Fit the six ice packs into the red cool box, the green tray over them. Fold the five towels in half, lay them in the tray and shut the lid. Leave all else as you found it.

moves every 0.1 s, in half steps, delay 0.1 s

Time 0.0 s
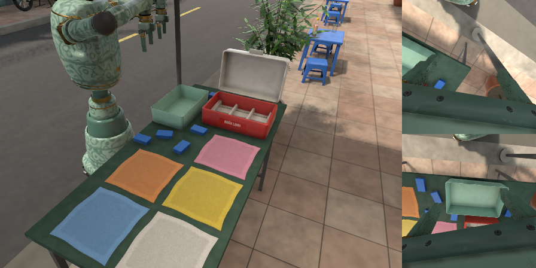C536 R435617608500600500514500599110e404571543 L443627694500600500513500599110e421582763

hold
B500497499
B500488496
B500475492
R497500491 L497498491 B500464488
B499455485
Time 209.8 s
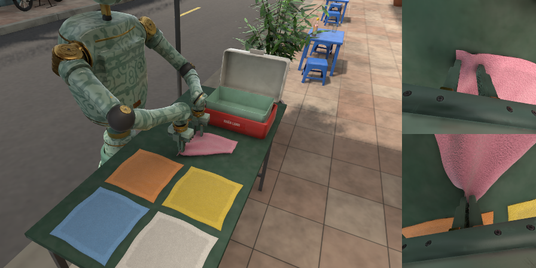C536 R481705502500600500589500454004e433627453 L500712545500600500594500465027e485650616

L500504500500500500497
hold
L500504503500500500497
hold
L500504503500500500497
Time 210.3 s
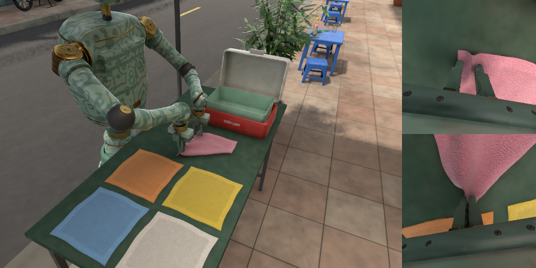C536 R481705502500600500589500454004e433627453 L500712545500600500594500465023e485650616

R500500500
L501504501500500500497
hold
L501504501501500499497
hold
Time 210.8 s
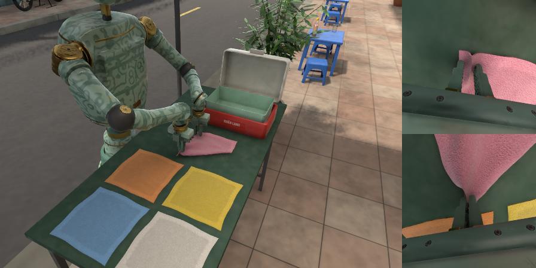C536 R481705502500600500589500454004e433627453 L500712545500600500594500465018e485650616

L500504503500500500497
hold
L500504503500498500497
hold
L501504501503500500497
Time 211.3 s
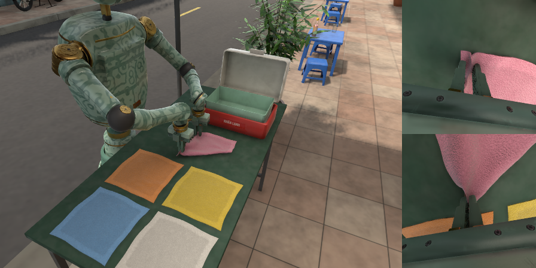C536 R481705502500600500589500454004e433627453 L500712545500600499594500465014e485650616

hold
L500504503500500500497
hold
L499504501500500500497
hold
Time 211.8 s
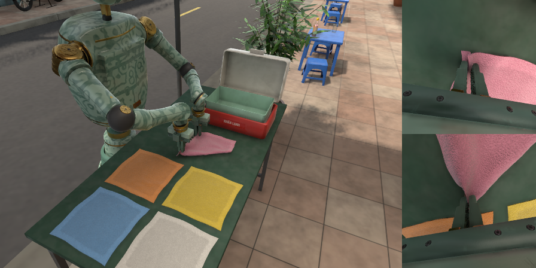C536 R481705502500600500589500454004e433627453 L501712545500600500594500465004e485650616

hold
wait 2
R501482499500498500500 L500486503500504500497
R506466497500496500500 L500466503500506500500
R511452495 L506446500500508500500
R514446492499498501500 L510438499500508500500
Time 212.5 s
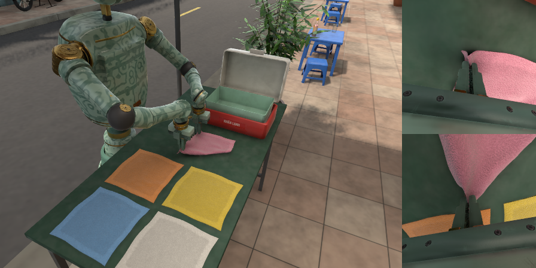C536 R482701502501600500590500455004e434625452 L501707546500600500593500462003e486649617

R517442492 L517434495
R517440492 L520434492
R517440492500498500500 L521436491501502501500
R517442492 L521436491
R517442492 L521436491500502500500e523468486
